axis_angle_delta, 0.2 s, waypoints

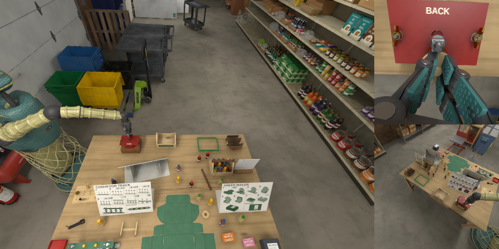R 881 183 221, 0 0 -100, -100 1 0, 10. Base. Camera 1578 -710 1518, -9 66 -75, 98 20 6

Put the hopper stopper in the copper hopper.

position: 0.0 0.1 -0.2; gripper: 0.0
base: 0.0 0.0 0.0
